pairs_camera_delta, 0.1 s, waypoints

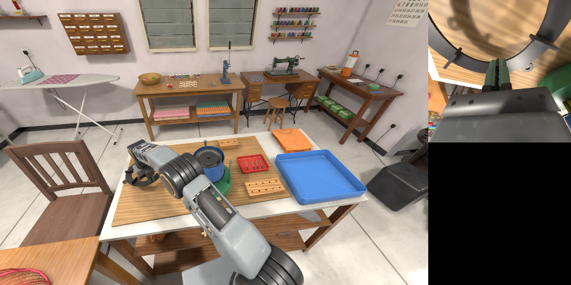R -314 176 811, 0 77 64, 76 -42 50, 4. Base. Camera 744, 0 -76 -64

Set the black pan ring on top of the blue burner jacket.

position x=+11 y=-54 z=-44 rotation rx=+0.5 ry=-0.3 rz=+0.2 grip=-4 | base forward=+0 left=+0 turn_left=-0.1
